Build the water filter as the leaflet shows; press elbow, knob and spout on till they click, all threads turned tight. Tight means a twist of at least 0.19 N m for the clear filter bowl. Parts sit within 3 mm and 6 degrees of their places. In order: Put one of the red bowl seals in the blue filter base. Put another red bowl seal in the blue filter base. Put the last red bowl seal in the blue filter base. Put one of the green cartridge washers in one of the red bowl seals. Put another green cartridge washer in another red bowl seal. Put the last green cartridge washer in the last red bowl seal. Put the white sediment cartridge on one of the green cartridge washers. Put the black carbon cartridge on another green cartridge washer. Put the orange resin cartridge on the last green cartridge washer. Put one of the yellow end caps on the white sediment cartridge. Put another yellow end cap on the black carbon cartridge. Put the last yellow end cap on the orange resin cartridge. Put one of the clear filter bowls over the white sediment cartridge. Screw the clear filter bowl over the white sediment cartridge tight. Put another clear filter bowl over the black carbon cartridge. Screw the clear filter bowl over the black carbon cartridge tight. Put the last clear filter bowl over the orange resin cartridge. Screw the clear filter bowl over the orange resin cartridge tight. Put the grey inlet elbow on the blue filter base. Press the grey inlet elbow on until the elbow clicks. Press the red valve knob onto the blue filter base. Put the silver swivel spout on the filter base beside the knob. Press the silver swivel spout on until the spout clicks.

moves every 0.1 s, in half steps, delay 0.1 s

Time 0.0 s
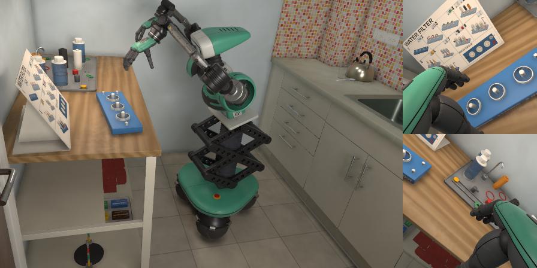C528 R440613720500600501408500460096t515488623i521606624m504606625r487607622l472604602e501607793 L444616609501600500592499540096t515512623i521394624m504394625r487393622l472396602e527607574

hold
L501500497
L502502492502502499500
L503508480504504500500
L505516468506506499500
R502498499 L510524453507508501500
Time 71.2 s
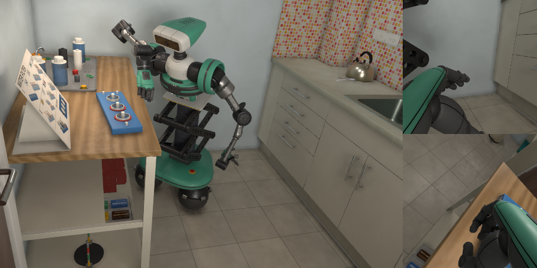C528 R452654615491597524538526411008t518531606i518564608m506544574r490540566l478539559e409599699 L593790727566554552526549417096t515512623i521394624m504394625r487393622l472396602e584700694

hold
B500500498
B500501488
R498500501 B500501471
B501501453
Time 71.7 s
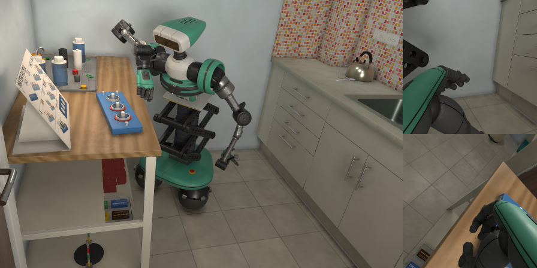C528 R451654616491597524538526411008t518531606i518564608m506544574r490540566l478539559e408599700 L593790727566554552525549416096t515512623i521394624m504394625r487393622l472396602e584700693

B501500439
B500500431
B500500429
B500501433
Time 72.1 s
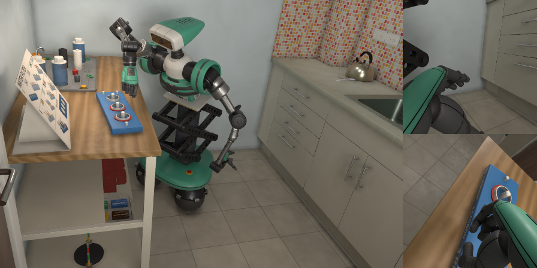C528 R431654625495597526523526406008t518531606i518564608m506544574r490540566l478539559e402599715 L588790712574554540512549413096t515512623i521394624m504394625r487393622l472396602e575700681

B500501442
B500501457
B500500475
hold
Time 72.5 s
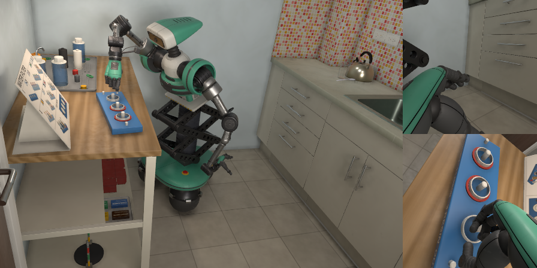C528 R414654637499597526508526404008t518531606i518564608m506544574r490540566l478539559e399599732 L583790699579554529498549413096t515512623i521394624m504394625r487393622l472396602e563700670

hold
hold
hold
hold
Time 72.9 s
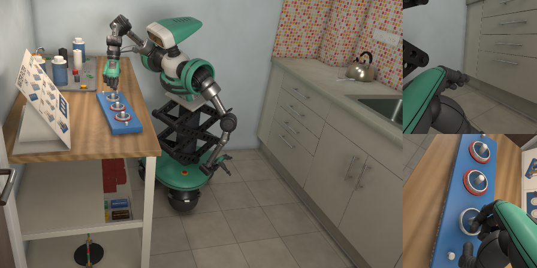C528 R411654640500597526506526404008t518531606i518564608m506544574r490540566l478539559e398599733 L581790697580554527496549413096t515512623i521394624m504394625r487393622l472396602e562700669

R499476503498502501500e497500506
R493452508496506500500e488500516
R469436527493510499500e471504537
R442438549491510500500e459504558
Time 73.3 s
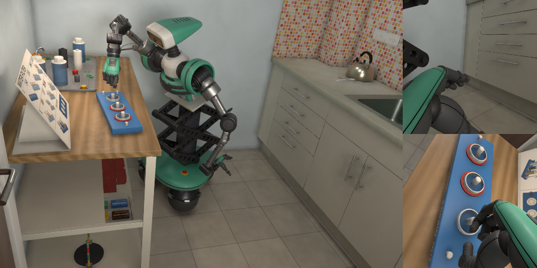C528 R411650640500597525504525403008t518531606i518564608m506544574r490540566l478539559e398599734 L581790697580554527496549413096t515512623i521394624m504394625r487393622l472396602e562700669

R418460567494508501500e447518573
R407482575497506502500
R404498577498506501500
R405498576498504501500
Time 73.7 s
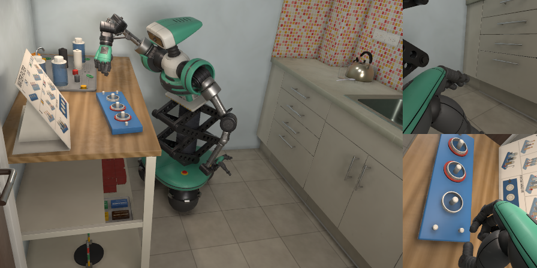C528 R399642650500598520498520402008t518531606i518564608m506544574r490540566l478539559e388602748 L581790697580554527496549413096t515512623i521394624m504394625r487393622l472396602e562700669

R406498578498504501500e471522578
R405498579498504501500e478520575
R405496579497506502500e482522574
R406500578497506502500e485526568
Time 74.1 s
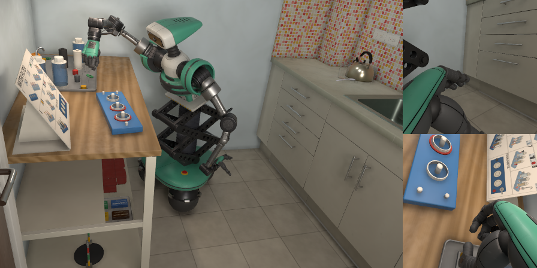C528 R378642668501598518495518402008t518531606i518564608m506544574r490540566l478539559e382606764 L581790697580554527496549413096t515512623i521394624m504394625r487393622l472396602e562700669

R407500580e484536562
R408498582497504499500e483544555
R412498584497504499500e490538556
R414500588498506501500
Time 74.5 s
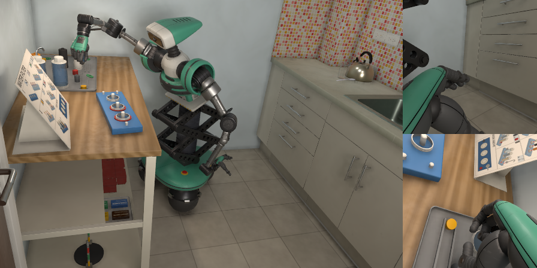C528 R359642684501599515492515401008t518531606i518564608m506544574r490540566l478539559e378613777 L581790697580554527496549413096t515512623i521394624m504394625r487393622l472396602e562700669

R418498590498506501500
R422496594498504501500
R426498597498504501500e507522549
R431498601498504501500e510516547
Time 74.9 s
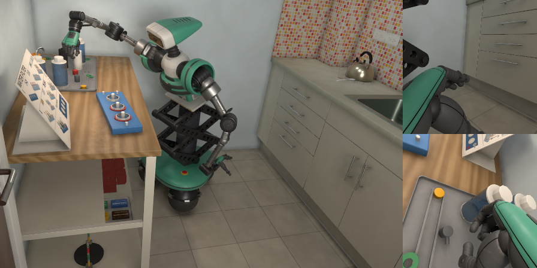C528 R343642702501599513488513402008t518531606i518564608m506544574r490540566l478539559e378620788 L581790697580554527496549413096t515512623i521394624m504394625r487393622l472396602e562700669

R434498604498504501500
R438498606498504501500
R441498607
R444500608498502501500
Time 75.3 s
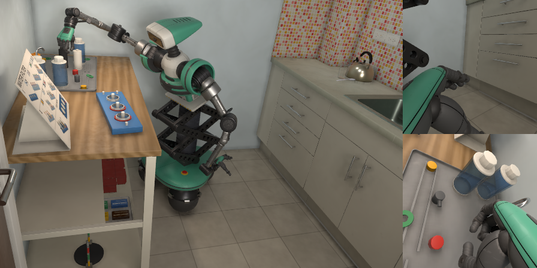C528 R330642722501599511485511402008t518531606i518564608m506544574r490540566l478539559e380624797 L581790697580554527496549413096t515512623i521394624m504394625r487393622l472396602e562700669

R444500608498504501500
R444500608498504501500
R443498606498504501500
R444498608
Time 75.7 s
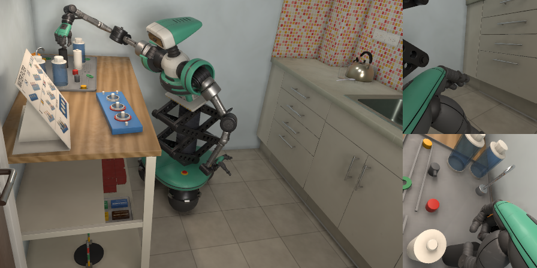C528 R318642744501600509483509402008t518531606i518564608m506544574r490540566l478539559e381628802 L581790697580554527496549413096t515512623i521394624m504394625r487393622l472396602e562700669

R444498608500504500500
R444504605500504500500
R448526596497506502500
R456554580494508501500
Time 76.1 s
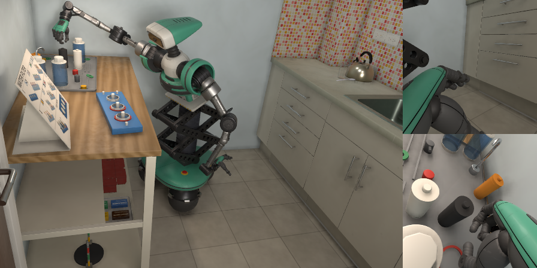C528 R307642765501600507481507402008t518531606i518564608m506544574r490540566l478539559e380627800 L581790697580554527496549413096t515512623i521394624m504394625r487393622l472396602e562700669

R472586552492512502500
R488604523492512502500e522552559
R498596505494510501500e525544557
R502570499
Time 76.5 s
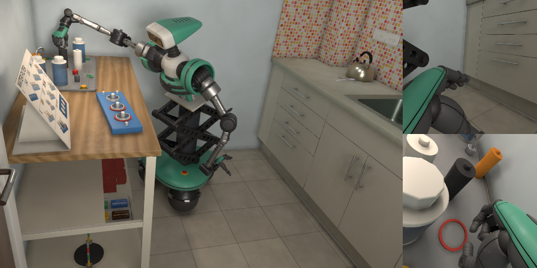C528 R301657777500600502474502404008t518531606i518564608m506544574r490540566l478539559e382634805 L581790697580554527496549413096t515512623i521394624m504394625r487393622l472396602e562700669

R501538497
hold
hold
hold
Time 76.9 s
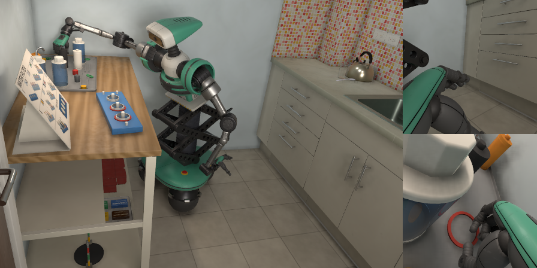C528 R301667777500600500472500404008t518531606i518564608m506544574r490540566l478539559e384637809 L581790697580554527496549413096t515512623i521394624m504394625r487393622l472396602e562700669

hold
R501504502
R502508503
R503512505
R503512505
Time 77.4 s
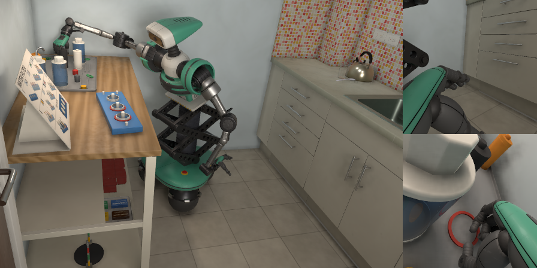C528 R301667777500600500472500404008t518531606i518564608m506544574r490540566l478539559e384637809 L581790697580554527496549413096t515512623i521394624m504394625r487393622l472396602e562700669

R502510503499500503500
R502510503
R502510503
R502512503
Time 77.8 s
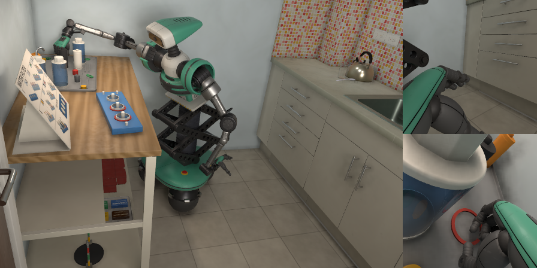C528 R301670778499600500472500404008t518531606i518564608m506544574r490540566l478539559e385639811 L581790697580554527496549413096t515512623i521394624m504394625r487393622l472396602e562700669

R501512502
R501512502
R501510502
R501510502
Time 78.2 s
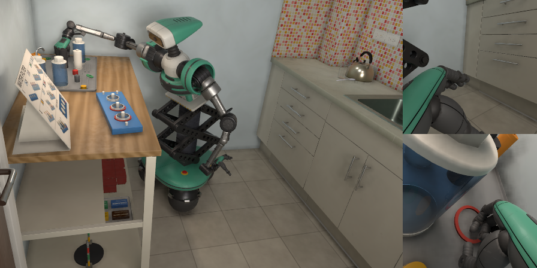C528 R302672778499600500472500404008t518531606i518564608m506544574r490540566l478539559e386640812 L581790697580554527496549413096t515512623i521394624m504394625r487393622l472396602e562700669

R500512500
R500512500t500501501i500499500
R500510500t500505500i501495500
R500498500
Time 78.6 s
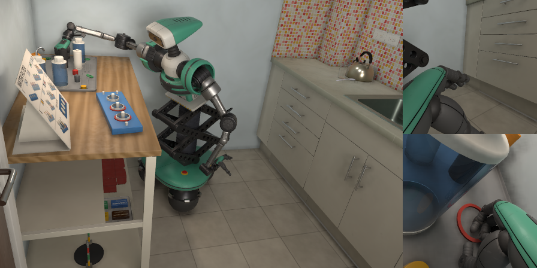C528 R302674778499600500472499404008t518531606i518563607m506544574r490540566l478539559e386640812 L581790697580554527496549413096t515512623i521394624m504394625r487393622l472396602e562700669

hold
Ri500496500
R501500502i500495500
Rt500501500
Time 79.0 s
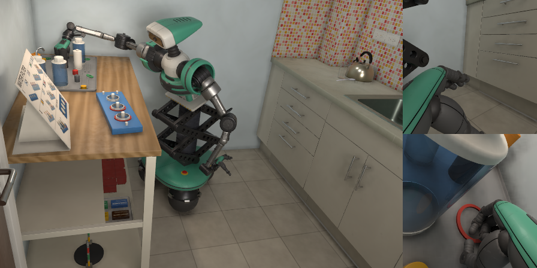C528 R302674778499600500472500404001t518535606i519559608m506544574r490540566l478539559e386640812 L581790697580554527496549413096t515512623i521394624m504394625r487393622l472396602e562700669

Rt500502500i501496500
Rt500503500i501495500
Rt500503500
Rt500500499i500499499
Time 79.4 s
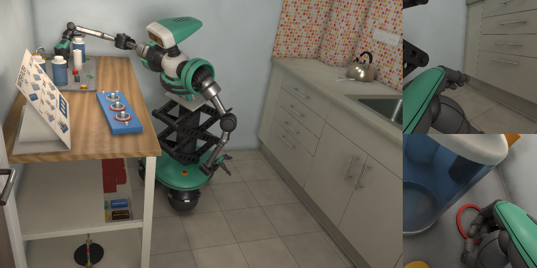C528 R302674778499600500472500404000t518537606i519554608m507544574r490540566l478539559e386640812 L581790697580554527496549413096t515512623i521394624m504394625r487393622l472396602e562700669

Rt500503497i500497497m500500498r500500498l501500498
Rm500500497r500500497
Rt501504498i501496498m500500497l501500497
Rm500500497r500500497
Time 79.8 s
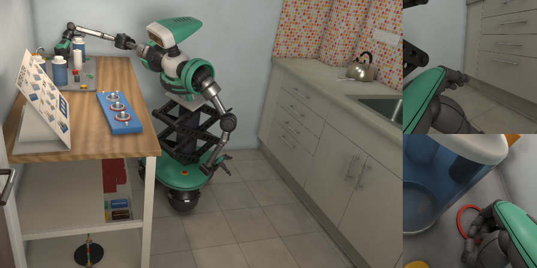C528 R302674778499600500472500404000t517537606i519553607m507544572r490540564l479539558e386640812 L581790697580554527496549413096t515512623i521394624m504394625r487393622l472396602e562700669

Rm500500497r500500497l500500498
Rt500504499m500500497l500500498
Rm500500497r500500497l500501498
hold
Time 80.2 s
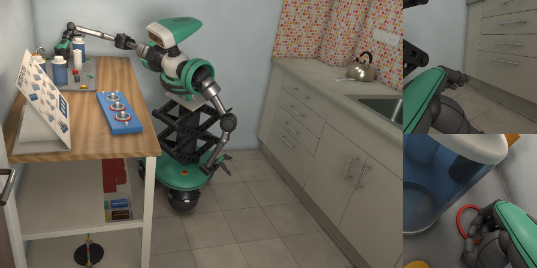C528 R302674778499600500472500404000t518537606i520553608m507544569r490540561l479539555e386640812 L581790697580554527496549413096t515512623i521394624m504394625r487393622l472396602e562700669

Ri500496498m500500497r500501498l500501498
R500496500
R500486500
R500468500m500501499r500501499l500501499
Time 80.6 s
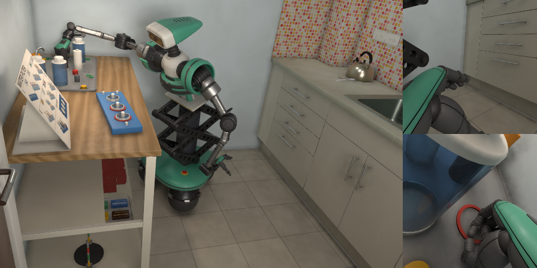C528 R302674778499600500472500404000t517537606i519553608m507544565r490541559l478541553e386640812 L581790697580554527496549413096t515512623i521394624m504394625r487393622l472396602e562700669

R502448499
R502454499
R502476499
hold
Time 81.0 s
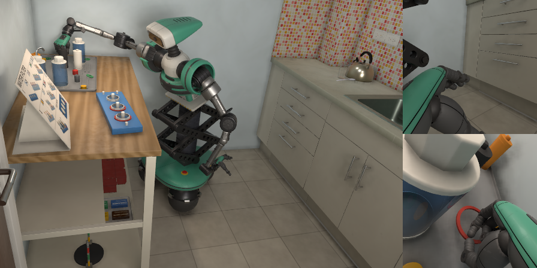C528 R302667778499600500472499404000t518537606i519553608m507545564r490541558l478542552e385638811 L581790697580554527496549413096t515512623i521394624m504394625r487393622l472396602e562700669

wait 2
R500498500
R500492500 L499496498
R500478500e501486497 L496484497498500501500e500484500
R503462501498500501500e501470497 L496470497e497468504
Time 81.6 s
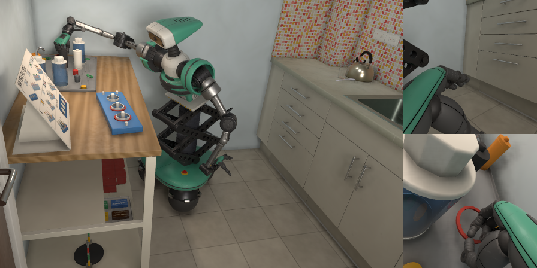C528 R302665778499600500472500404000t518537606i519553608m507545564r490542558l478542552e385638810 L581790697580554527496549413096t515512623i521394624m504394625r487393622l472396602e562700669

R504448500e503454496 L498456497e497454506
R504444503e502450492 L500448500e504448507
R502446499e500452488 L500446500500500500500e508448507
R499454498500500500500e501456490 L500452500e504452507
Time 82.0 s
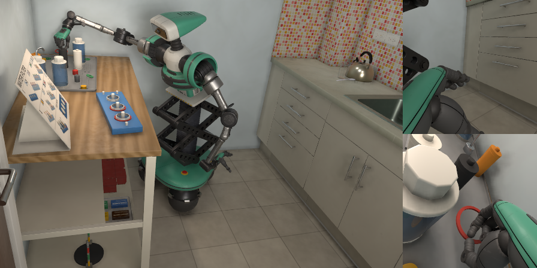C528 R302655779498600499472499404000t518537606i519553608m507545564r490542558l478542552e385630809 L581782696579555526496548412096t515512623i521394624m504394625r487393622l472396602e563692670

R500460500e501456490 L500456500e500456509
R500460500e501454490 L500456500e499458510
R502458499e502454487 L501456502e499458510
R502460499500500500500e502454487 L503456501e497458511
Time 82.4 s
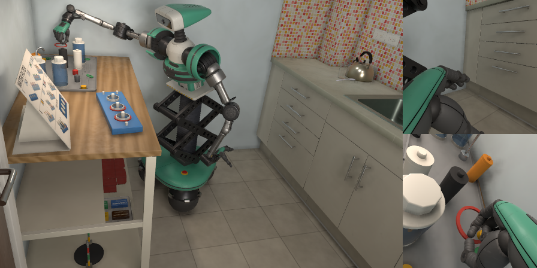C528 R302647779498600499472499404000t518537606i519553608m507545564r490542558l478542552e385621807 L580773696579555526496548412096t515512623i521394624m504394625r487393622l472396602e563683671

R500460500e500454484 L501456502e497456511
R500460500e500452479 L503454501e499456510
R499460498e499452478 L501454502e499456510
R501464497502500499500e501452477 L504456503502500499500e495458512
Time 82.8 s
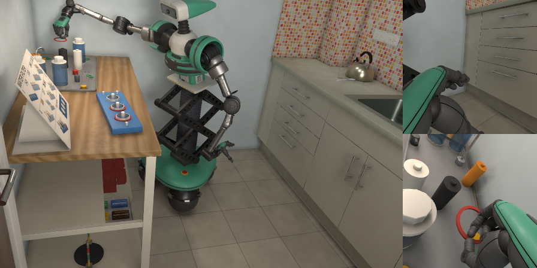C528 R302638779498600499472498404000t518537606i519553608m507545564r490542558l478542552e385612804 L581764697579555526496548412096t515512623i521394624m504394625r487393622l472396602e563674673

R501474497e501456477 L502466503e485466513
R499488498501500497500e500474479 L504480503e485480511
R499500498e498492485
R499506498
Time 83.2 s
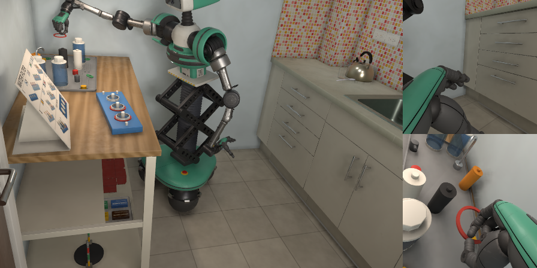C528 R302631778499600499472499404000t518537606i519553608m507545564r490542558l478542552e386603800 L581757697579555527496548413096t515512623i521394624m504394625r487393622l472396602e561667676

hold
L500498500
hold
R502496499
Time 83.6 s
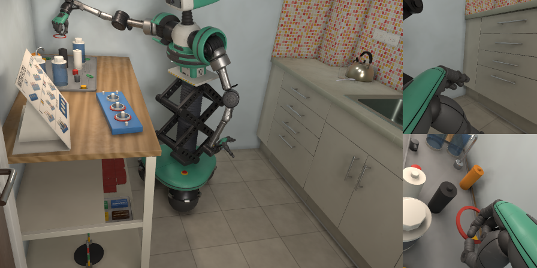C528 R302632778500600500472500404000t518537606i519553608m507545564r490542558l478542552e385604799 L581756697579555527496548413096t515512623i521394624m504394625r487393622l472396602e561667676

R513502483503500501500
R528508461
R550516438506500499500
R565518420506500499500
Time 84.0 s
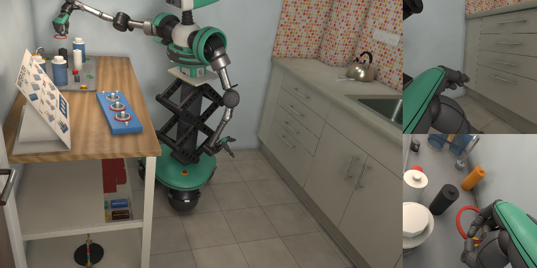C528 R304633775499600501472501404000t518537606i519553608m507545564r490542558l478542552e387608803 L581756697579555527496548413096t515512623i521394624m504394625r487393622l472396602e561667676

R576522407508500498500
R577524404508500498500
R576524402508500498500e512504521
R574522403508500498500
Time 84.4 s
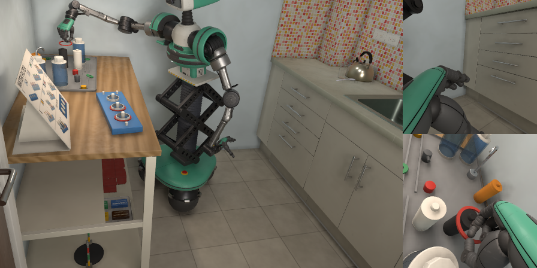C528 R316637760500600507472507404000t518537606i519553608m507545564r490542558l478542552e392613813 L581756697579555526496548413096t515512623i521394624m504394625r487393622l472396602e561667676

R574520403506500499500
R574516403506500499500
R575514405508500498500
R576512402508500498500
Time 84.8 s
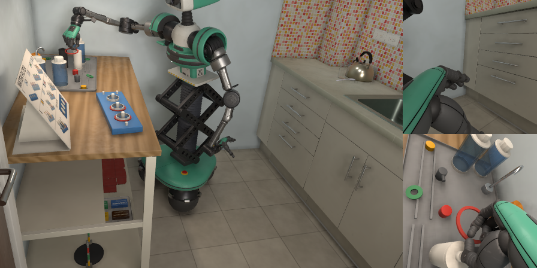C528 R333642738501599514472514405000t518537606i519553608m507545564r490542558l478542552e392615812 L581756697579555526496548413096t515512623i521394624m504394625r487393622l472396602e561667676

R576510402508500498500
R576508402508500498500
R576504402510500497500
R576500402511500499500e481510421
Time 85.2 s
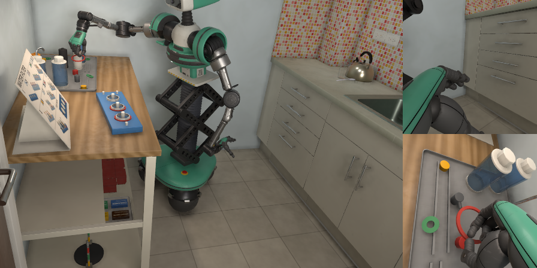C528 R348645719503598520472520406000t518537606i519553608m507545564r490542558l478542552e388619802 L581756697579555526496548413096t515512623i521394624m504394625r487393622l472396602e561667676

R577498401509500500500
R577498404509500500500
R578500403508500498500
R577500404508500498500t500503499i501495497r500501499
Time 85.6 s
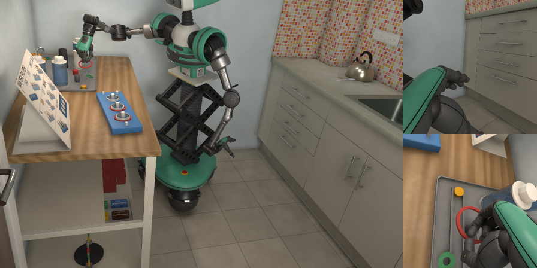C528 R363645700504596527472527408000t518537606i519553608m507545564r490542558l478542552e384621785 L581756697579555526496548413096t515512623i521394624m504394625r487393622l472396602e561667676

R577500404509500500500
R577500404509500500500
R578500403509500500500
R577500404511498499500
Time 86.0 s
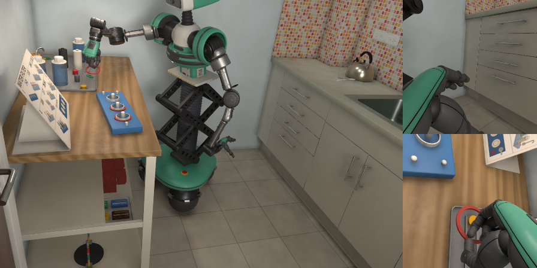C528 R376645683505594532472532410000t518537606i519553608m507545564r490542557l478542552e385622764 L581756697579555526496548413096t515512623i521394624m504394625r487393622l472396602e561667676

R577500404511498499500e536476393
R577500404508500498500e542470396
R578500403508500498500e548456402
R577500404509500500500e561454401
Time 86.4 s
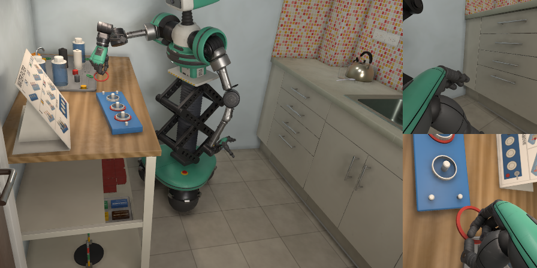C528 R393646661506591540473540412000t518537606i519553608m507545564r490542557l478542552e392618742 L581756697579555526496548413096t515512623i521394624m504394625r487393622l472396602e561667676

R575500405509500500500e576456402
R573506410509500500500e587454410
R555522435e566466438
R529532463e538484469
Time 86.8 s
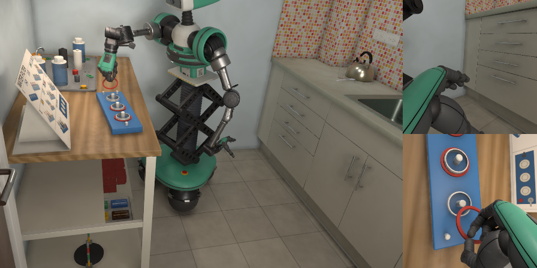C528 R408646642507588547474547416000t518537606i519553608m507545564r490542557l478542552e407608722 L581756697579555526496548413096t515512623i521394624m504394625r487393622l472396602e561667676

R507528487e510498490
R501510497
hold
hold
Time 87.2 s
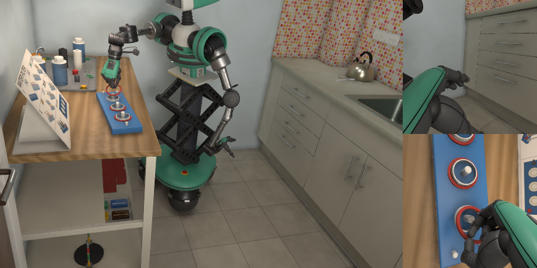C528 R412651637507588547473547416000t518537606i519553608m507545564r490542557l478542552e412606718 L581756697579555526496548413096t515512623i521394624m504394625r487393622l472396602e561667676

hold
R498502497497502495500
R493504492492504491500
R492506491491506489500e491500505
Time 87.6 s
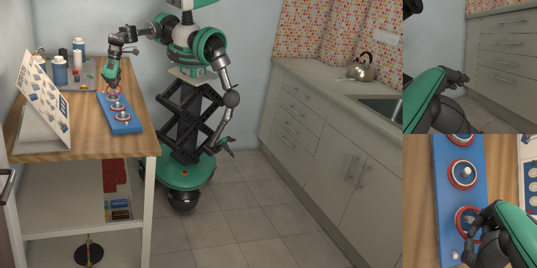C528 R412651637509588546474546415000t518537606i519553608m507545564r490542557l478542552e412606718 L581756697579555526496548413096t515512623i521394624m504394625r487393622l472396602e561667676

R494508490491506489500e491496505
R497512490493504492500e494498506
R497518495494502494500e492506507
R499522498e494506506
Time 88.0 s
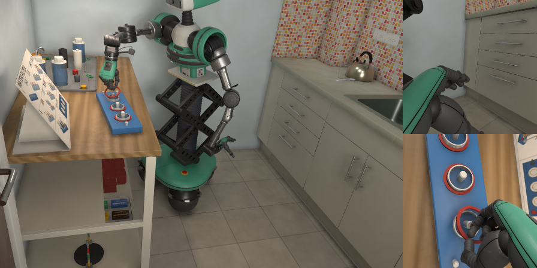C528 R411653634516590541474544414000t518537606i519553608m507545564r490542557l478542552e410606719 L581756697579555526496548413096t515512623i521394624m504394625r487393622l472396602e561667676

R500522500e495502503
R502514503e494498506
R501506506e491496508
hold
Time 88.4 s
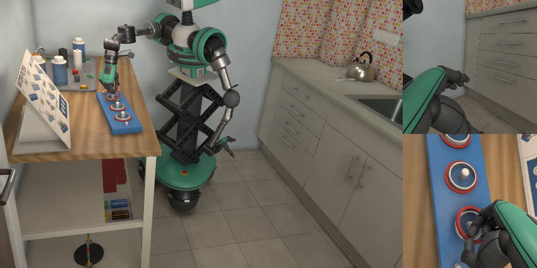C528 R411657635517590540474543414000t518537606i519553608m507545564r490542557l478542552e409607720 L581756697579555527496548413096t515512623i521394624m504394625r487393622l472396602e561667676

hold
hold
R501498502
R502498503t500502499i501496497
Rt500501500i500499499
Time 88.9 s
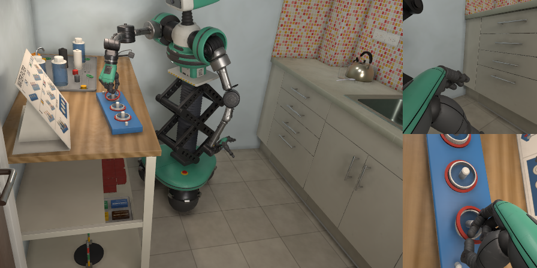C528 R411657635517590540474543414000t517537606i519553608m507545564r490542557l478542552e408606721 L581756697579555526496548413096t515512623i521394624m504394625r487393622l472396602e561667676

Rt500499500i500501500
Rt500498500
Rt500497500i500502500
Rt500497500i500503500
